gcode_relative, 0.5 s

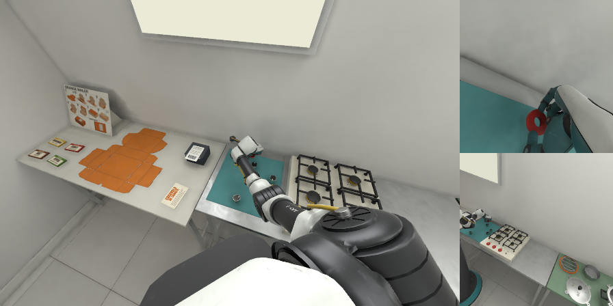R 548 -420 41, 0 0 -100, 50 -86 0, 21, tips 17 22 107, 17 71 107, 6 44 64, -10 41 57, -22 41 52. Base. Head -26 49. Camera 62 -38 760, 59 -28 -75, -44 -90 0

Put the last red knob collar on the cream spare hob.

G91 G1 X-1.6 Y-0.2 Z64.8 A0.0 B0.0 C0.0 S6.0
M100 (ring) 0.4 1.7 -0.9
